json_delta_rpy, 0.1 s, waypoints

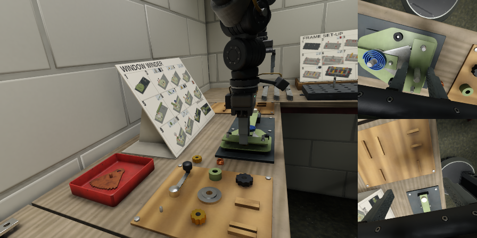R 484 -323 1033, 0 0 -100, -98 -20 0, 100. L 406 60 909, 1 0 -100, -21 98 0, 37. Base. Camera 236 549 1126, 59 -75 -29, -80 -59 -11

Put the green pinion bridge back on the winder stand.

{"right": {"position": {"x": -0.2, "y": 0.3, "z": -0.5}, "rotation": {"roll": -0.2, "pitch": 0.3, "yaw": 0.1}}, "left": {"position": {"x": -0.5, "y": -0.9, "z": -4.1}, "rotation": {"roll": 0.0, "pitch": 0.4, "yaw": -0.1}, "grip": 0.44}}
